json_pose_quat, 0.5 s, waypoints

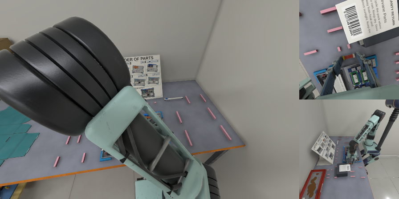R 363 355 830, 6 0 -100, 100 0 6, 56. Base. Camera 1 123 1384, 71 -10 -69, -14 -99 0
{"arm": {"position": [0.363, 0.355, 0.830], "rotation": [0.023, 0.707, 0.706, 0.022], "gripper": 0.056}, "base": [0.000, 0.000, 0.000]}

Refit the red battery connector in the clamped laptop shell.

{"arm": {"position": [0.363, 0.355, 0.825], "rotation": [0.027, 0.707, 0.706, 0.024], "gripper": 0.034}}
